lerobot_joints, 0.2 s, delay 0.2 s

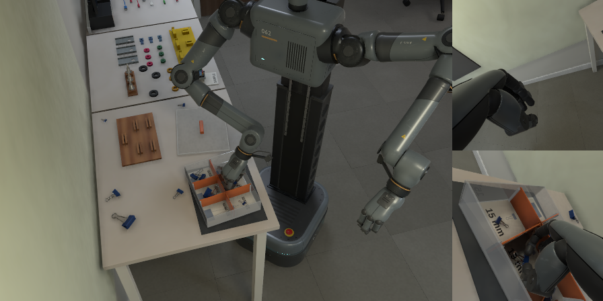R joints 37 33 -95 105 5 -87 110, 386 -47 23, -11 -12 -99, 97 -22 -8, 5, tips 17 30 108, 25 58 109, 6 45 66, -13 42 58. L joints 30 117 -60 119 111 -18 -11, 463 470 261, -1 -1 -100, -96 28 1, 15, tips 17 -31 123, 25 -63 125, 6 -63 125, -13 -41 67. Torso joints 781. Base. Camera 1275 521 1383, -56 -37 -74, -53 85 -3
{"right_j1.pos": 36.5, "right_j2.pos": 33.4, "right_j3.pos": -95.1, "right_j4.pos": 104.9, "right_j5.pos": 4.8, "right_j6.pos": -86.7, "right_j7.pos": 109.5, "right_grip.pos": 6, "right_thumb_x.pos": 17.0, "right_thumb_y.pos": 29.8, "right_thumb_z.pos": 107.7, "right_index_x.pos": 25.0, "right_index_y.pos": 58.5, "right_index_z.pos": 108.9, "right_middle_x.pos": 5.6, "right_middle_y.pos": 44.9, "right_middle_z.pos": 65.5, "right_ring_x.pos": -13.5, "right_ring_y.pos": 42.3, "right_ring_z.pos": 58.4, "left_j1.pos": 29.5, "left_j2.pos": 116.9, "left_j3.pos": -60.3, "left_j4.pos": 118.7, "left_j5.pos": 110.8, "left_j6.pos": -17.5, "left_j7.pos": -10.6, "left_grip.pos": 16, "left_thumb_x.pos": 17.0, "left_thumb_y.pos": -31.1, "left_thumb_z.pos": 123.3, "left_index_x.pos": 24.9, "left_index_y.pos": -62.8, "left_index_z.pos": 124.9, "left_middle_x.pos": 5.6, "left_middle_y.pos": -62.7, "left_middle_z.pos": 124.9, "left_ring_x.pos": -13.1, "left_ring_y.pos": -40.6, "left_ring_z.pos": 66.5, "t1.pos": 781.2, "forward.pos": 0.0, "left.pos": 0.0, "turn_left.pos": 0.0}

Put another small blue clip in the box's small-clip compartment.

{"right_j1.pos": 36.8, "right_j2.pos": 33.0, "right_j3.pos": -96.3, "right_j4.pos": 103.4, "right_j5.pos": 4.7, "right_j6.pos": -85.3, "right_j7.pos": 110.7, "right_grip.pos": 0, "right_thumb_x.pos": 17.9, "right_thumb_y.pos": 33.8, "right_thumb_z.pos": 106.3, "right_index_x.pos": 25.0, "right_index_y.pos": 54.8, "right_index_z.pos": 107.2, "right_middle_x.pos": 5.6, "right_middle_y.pos": 44.9, "right_middle_z.pos": 65.4, "right_ring_x.pos": -13.3, "right_ring_y.pos": 41.6, "right_ring_z.pos": 58.5, "left_j1.pos": 29.5, "left_j2.pos": 116.8, "left_j3.pos": -60.3, "left_j4.pos": 118.7, "left_j5.pos": 110.8, "left_j6.pos": -17.5, "left_j7.pos": -10.6, "left_grip.pos": 16, "left_thumb_x.pos": 17.2, "left_thumb_y.pos": -31.1, "left_thumb_z.pos": 123.3, "left_index_x.pos": 25.3, "left_index_y.pos": -63.2, "left_index_z.pos": 124.7, "left_middle_x.pos": 5.6, "left_middle_y.pos": -62.6, "left_middle_z.pos": 124.9, "left_ring_x.pos": -13.3, "left_ring_y.pos": -40.6, "left_ring_z.pos": 66.6, "t1.pos": 781.3, "forward.pos": 0.0, "left.pos": 0.0, "turn_left.pos": 0.0}
